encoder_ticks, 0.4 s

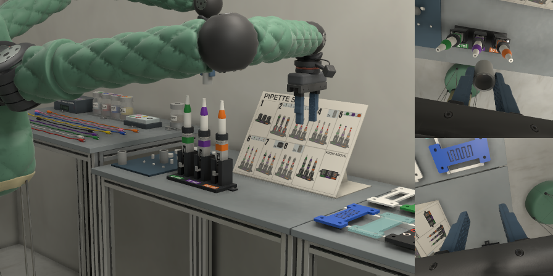R joints 123 70 -122 101 -80 87 -67, 731 -547 274, 0 0 -100, -100 -7 0, 46. L joints 117 14 -106 92 116 -81 -109, 752 -123 358, 0 1 -100, -1 -100 -1, 30. Torso joints 707. Camera -619 -1731 591, 64 74 -20, 76 -65 0
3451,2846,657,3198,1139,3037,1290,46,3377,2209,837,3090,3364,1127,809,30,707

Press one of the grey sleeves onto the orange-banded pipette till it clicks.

3450,2845,657,3199,1138,3036,1292,46,3351,2144,834,3035,3355,1144,819,0,707
